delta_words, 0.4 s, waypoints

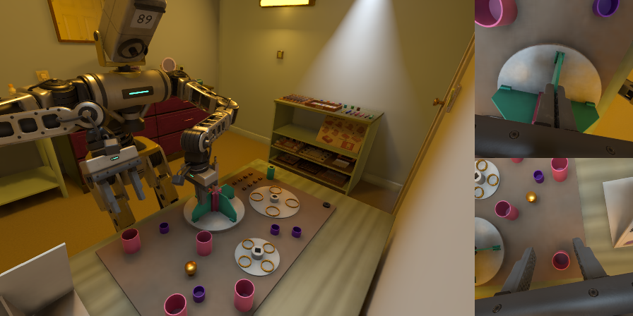R -238 355 439, 34 91 -25, -59 0 -81, 53. L -86 456 588, 7 99 7, -75 0 66, 2. Base. Camera 547, 3 46 89, 100 -6 0

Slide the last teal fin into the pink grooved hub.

R left 1 L down 4 close 2 B500500500
